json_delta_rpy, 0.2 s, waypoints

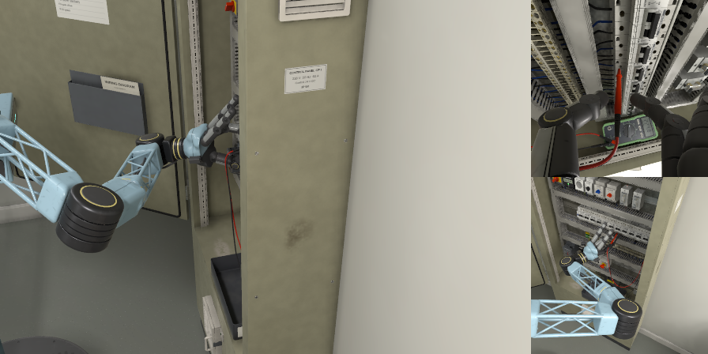R 768 -98 629, 88 -44 19, -22 -2 97, 32, tips 0 -29 175, 30 123 159, 0 27 178, -30 123 159. Camera 390 -1497 1465, 25 80 -55, 96 -29 1

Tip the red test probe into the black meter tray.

{"arm": {"position": {"x": -0.1, "y": 0.0, "z": -0.1}, "grip": 0.16, "thumb": {"thumb_x": 0.0, "thumb_y": 3.7, "thumb_z": 0.0}, "index": {"index_x": 0.0, "index_y": 2.5, "index_z": -2.3}, "middle": {"middle_x": 0.0, "middle_y": -4.5, "middle_z": 0.0}, "ring": {"ring_x": 0.0, "ring_y": 2.4, "ring_z": -2.3}}}
